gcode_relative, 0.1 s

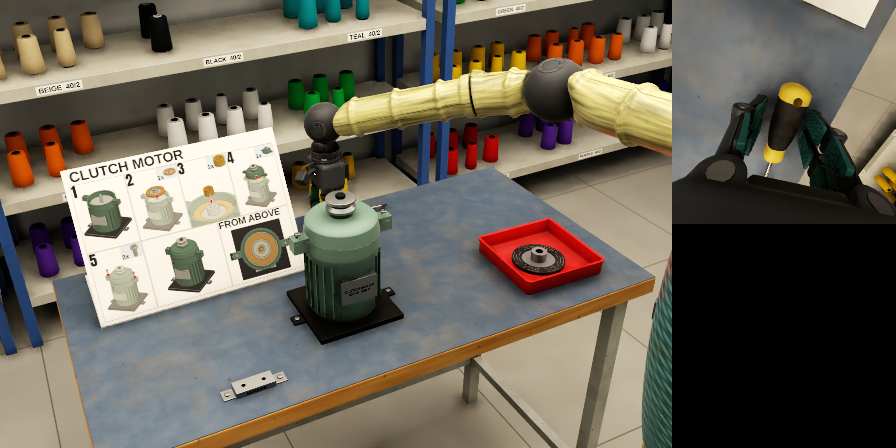R 1000 -222 17, 0 0 -100, 94 -35 -1, 52. Base. Camera -16 837 882, 59 -63 -52, -74 -67 -3

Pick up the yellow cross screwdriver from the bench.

G91 G1 X-0.2 Y0.5 Z-0.3 A0.0 B0.0 C0.0 S52.2
